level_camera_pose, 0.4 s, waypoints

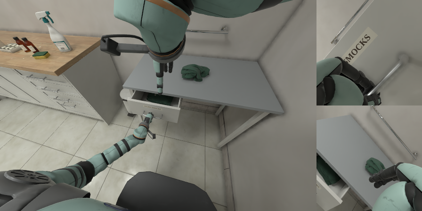R 9 194 245, 0 100 -1, 24 0 97, 81, tips 13 -10 103, 18 89 104, 3 90 105. L -71 658 406, 16 79 59, -20 61 -77, 0, tips 13 -36 103, 17 -45 105, 5 -43 105. Base. Head 14 43. Camera 719, -3 79 61, 100 4 0
R502548311500600499524500597081t500500500i500500500m500500500 L482664352516579559480561423000t500500500i500500500m500500500 B500500500 E500500

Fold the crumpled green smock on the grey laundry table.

R502548311500600500524500597081 L480663342515577562482564426000t503477487i500517492m500508495 B499500500 E501500
